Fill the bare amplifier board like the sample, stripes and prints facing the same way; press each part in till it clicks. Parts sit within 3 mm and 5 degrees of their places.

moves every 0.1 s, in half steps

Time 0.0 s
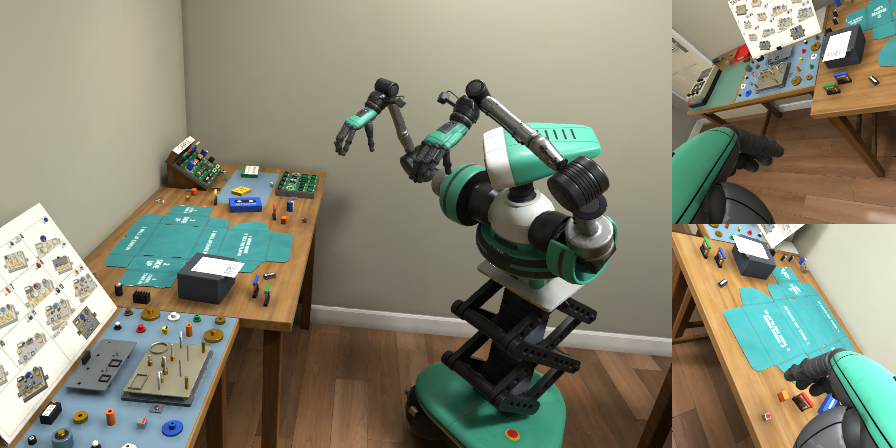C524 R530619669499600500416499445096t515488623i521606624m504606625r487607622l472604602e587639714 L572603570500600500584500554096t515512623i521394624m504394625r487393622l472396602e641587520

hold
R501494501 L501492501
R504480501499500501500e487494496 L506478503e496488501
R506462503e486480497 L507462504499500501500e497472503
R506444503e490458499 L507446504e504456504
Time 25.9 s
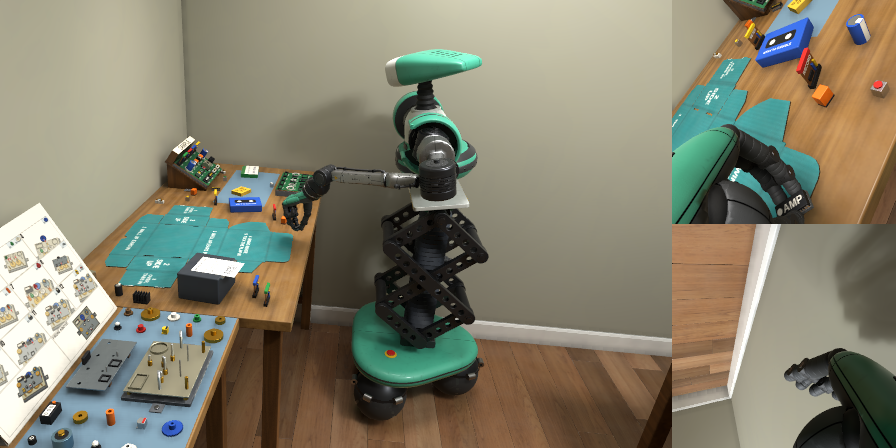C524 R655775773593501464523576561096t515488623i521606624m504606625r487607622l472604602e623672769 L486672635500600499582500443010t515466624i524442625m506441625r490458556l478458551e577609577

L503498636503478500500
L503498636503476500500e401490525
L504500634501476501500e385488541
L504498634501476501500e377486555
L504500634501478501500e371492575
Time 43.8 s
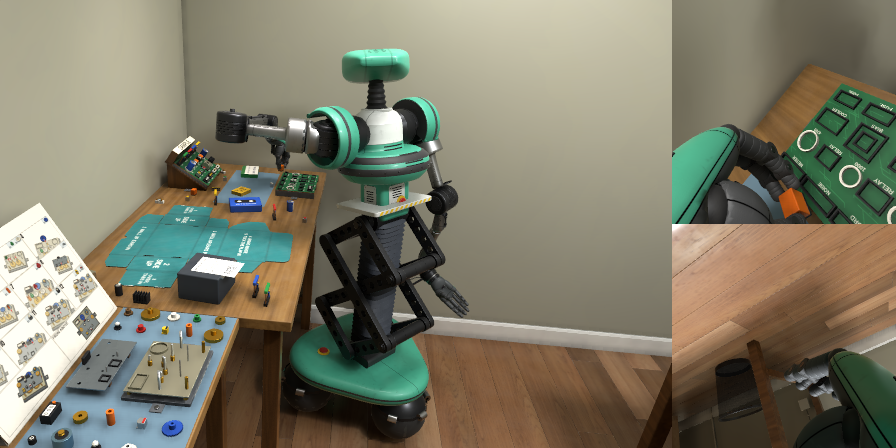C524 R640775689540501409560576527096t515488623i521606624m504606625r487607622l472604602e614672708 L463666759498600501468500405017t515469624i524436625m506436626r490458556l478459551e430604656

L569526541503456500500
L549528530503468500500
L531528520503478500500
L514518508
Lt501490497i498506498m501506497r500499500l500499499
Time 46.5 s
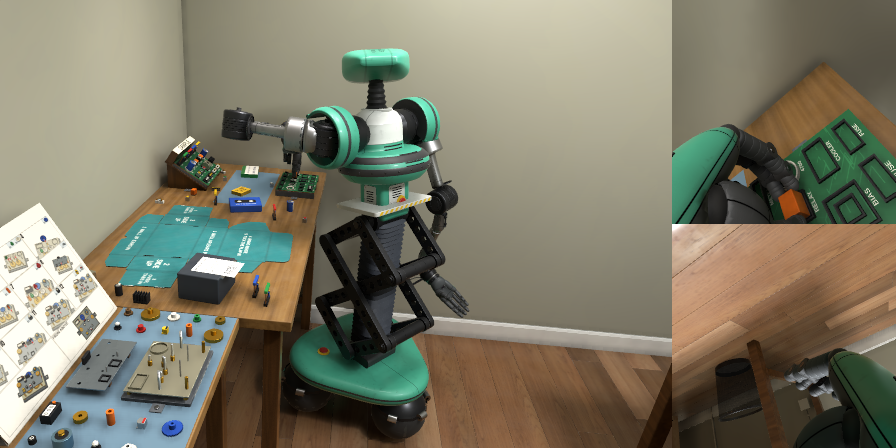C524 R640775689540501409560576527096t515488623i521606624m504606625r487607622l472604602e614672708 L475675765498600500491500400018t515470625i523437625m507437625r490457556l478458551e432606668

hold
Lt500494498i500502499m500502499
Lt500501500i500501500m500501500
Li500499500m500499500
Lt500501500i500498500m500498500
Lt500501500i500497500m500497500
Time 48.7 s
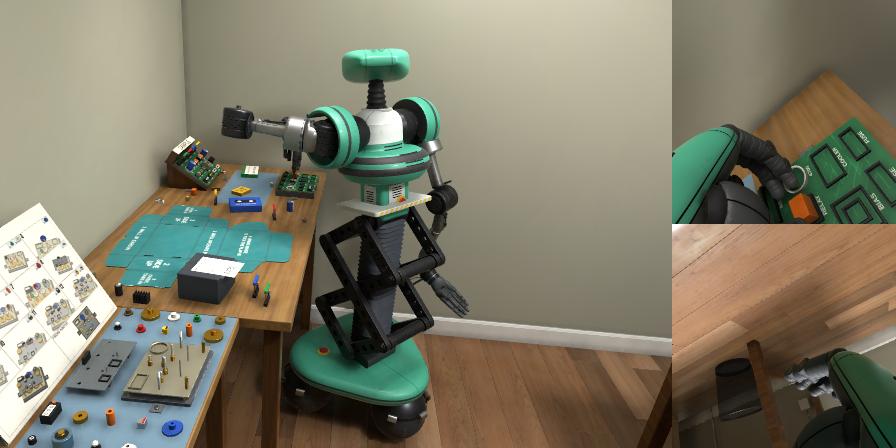C524 R640775689540501409560576527096t515488623i521606624m504606625r487607622l472604602e614672708 L475671765498600500491500400022t515471625i523433626m506435626r490460566l479461559e432604668

Lt500495500i500507500m500506500
Lt500495500i500506500m500506500
Lt500495500i500506500m500505500
Lt500495500i500507500m500506500
Lt500495500i500506500m500506500
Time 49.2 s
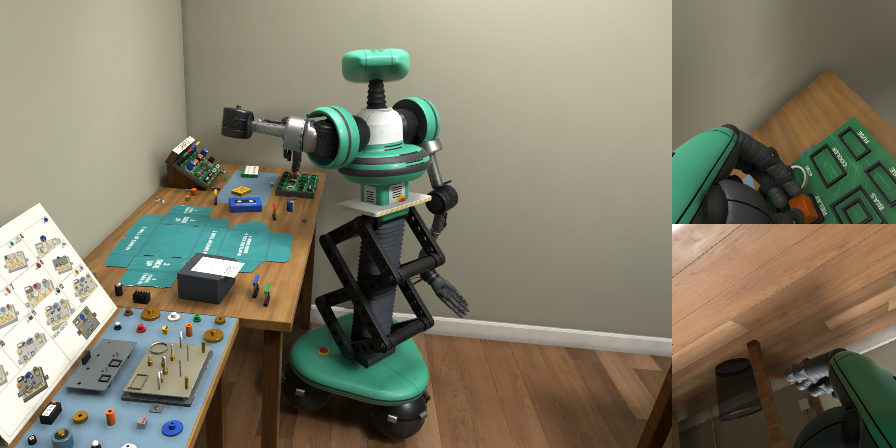C524 R640775689540501409560576527096t515488623i521606624m504606625r487607622l472604602e614672708 L475671765498600500491500400007t515464625i524441626m506443626r490460566l478461560e432604668

Lt500495500i500507500m500506500
Lt500496499i500504499m500501499
L500500506499498499500t500494498i499505498m500504498r500500499l500500499
L500500514499494496500t500491497i499506498m500505498r500500497l501499498
L500500517499494496500l501499497
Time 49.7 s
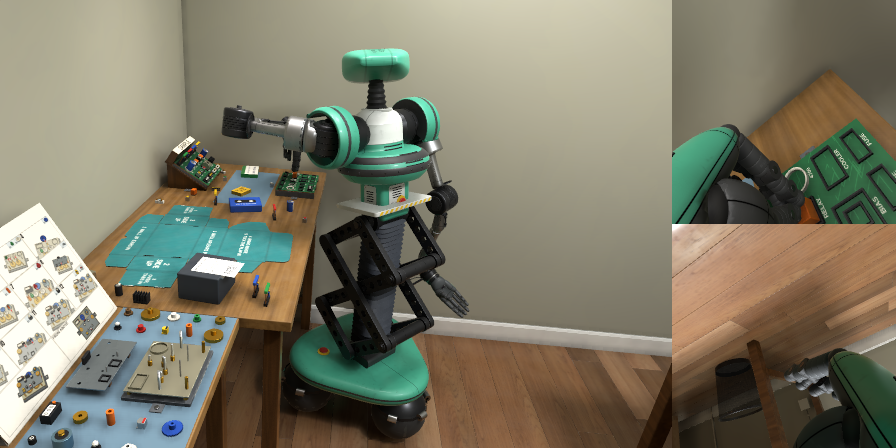C524 R640775689540501409560576527096t515488623i521606624m504606625r487607622l472604602e614672708 L475671766499600499493499400000t515459624i523451625m506450625r490460565l479461558e432605669

Lt501495499i500500499m500502500r500500497
L500504503t501496499r500500497l500500498
L499508499m500501499r500499498
L499514499i500499500r500499500l500500501
L499520499t501494499i500500499r500500501
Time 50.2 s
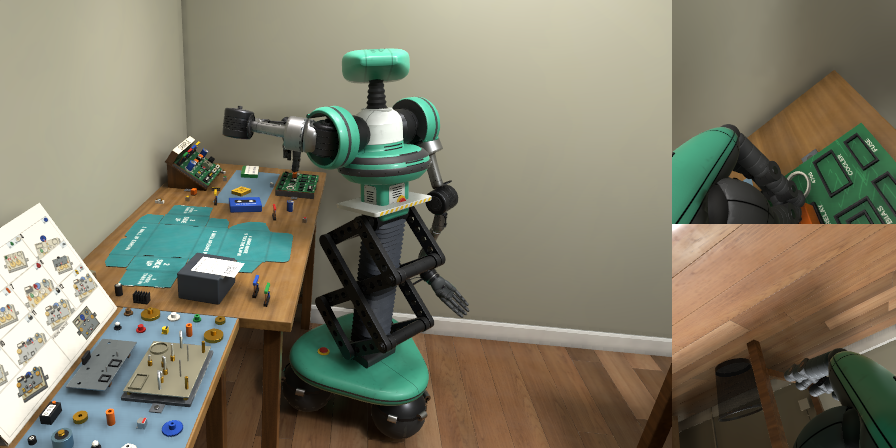C524 R640775689540501409560576527096t515488623i521606624m504606625r487607622l472604602e614672708 L475671768500600499494499400000t515459625i523452625m507450625r490459562l479460556e433605670

L500528497t501491497i500502499m499503498r500500501l500500501
L500536497i500501499r500500499l500500499
L497538497t501493497r500499498l500500498
Lt501492497
L497526500t502489496i499502499m500505498r500499498l501499498
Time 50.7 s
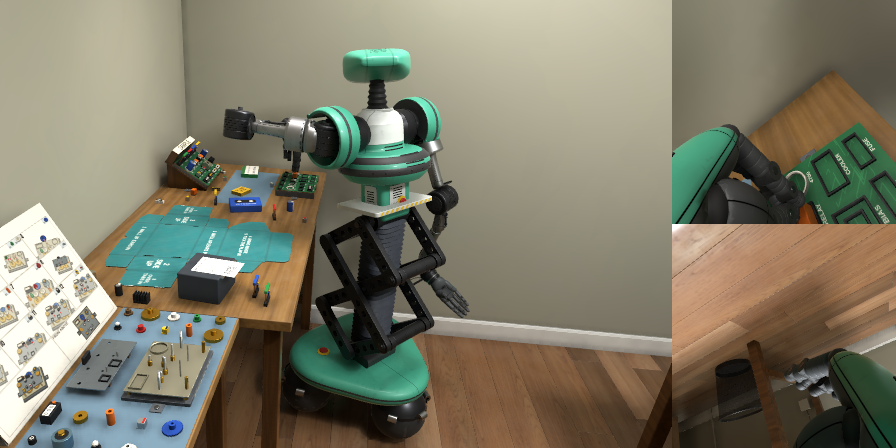C524 R640775689540501409560576527096t515488623i521606624m504606625r487607622l472604602e614672708 L475672767500600500494500400000t514458624i523452625m506450625r490459561l478460555e433606670

L496508501r500500497l501499498e500494500
L497488503t501489496i500502499r500499497l501499498
L499470501m499504498l500499498
L501458501t500492498i500500499m499502499r499499497l500500498
L501462499t500497499i501497501m499500500r499500499l500500499
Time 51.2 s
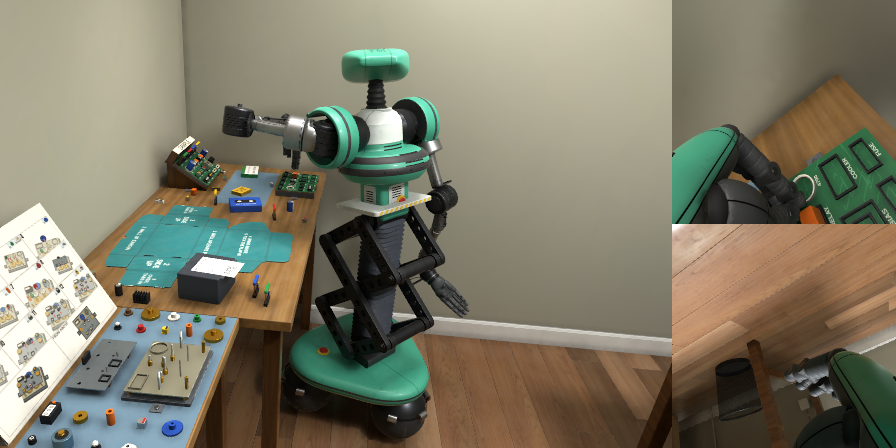C524 R640775689540501409560576527096t515488623i521606624m504606625r487607622l472604602e614672708 L475668768500600499494499400000t514458624i524453625m506451625r490458557l479459552e433603670

L501476499r500501502l500501501
L500490500r500501504l500501503
Li500499500
hold
Lm501501499l501500501
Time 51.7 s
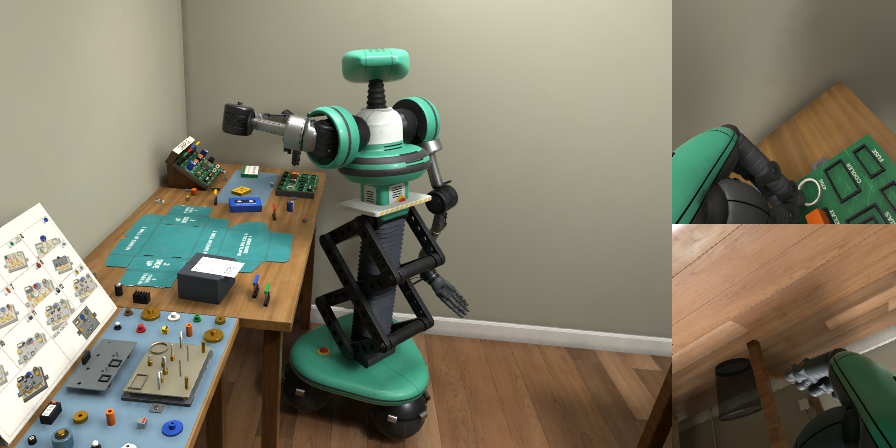C524 R640775689540501409560576527096t515488623i521606624m504606625r487607622l472604602e614672708 L475664768500600499494499400000t514459624i524452625m505450625r490459560l478460554e433602669

L496500496500498500500i501497501
L475500483500490500500t500507501i503487503m501490502r500500501l501500501
L451500465500480500500t500528502i504469504m501476503r500501503l500500502
L421500443500470500500t500541500i501461501m500460500r500501505l500500503e486498424
L402500428500462500500t500534499i500467499r500502503e489498407
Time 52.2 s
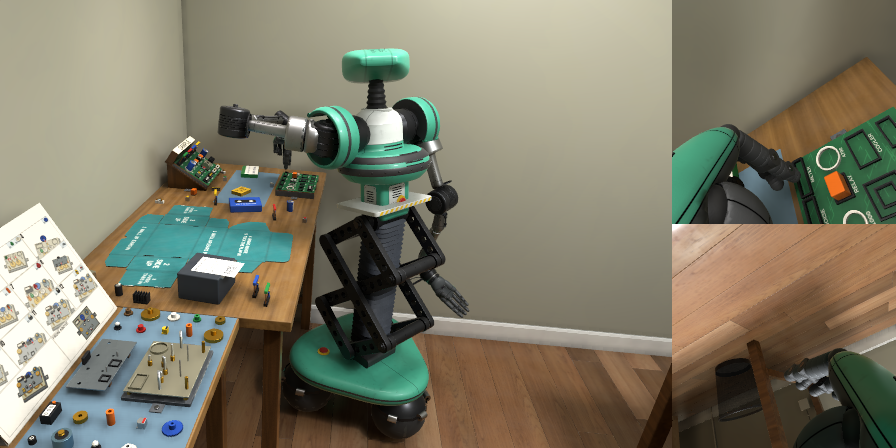C524 R640775689540501409560576527096t515488623i521606624m504606625r487607622l472604602e614672708 L463665760500600499509499400056t514490626i526421629m507418627r490460564l478460557e431602661

L391500419500456500500t500518498i498479497m499480498r500500502l500500502e494500398
L388498419500456500500i499485496r500500501e501504400
L388500419500456500500i499489497e508508407
L390500421499456501500t501500500i500492497l501501501e513510414
L391502419499456501500i500495497e517508421
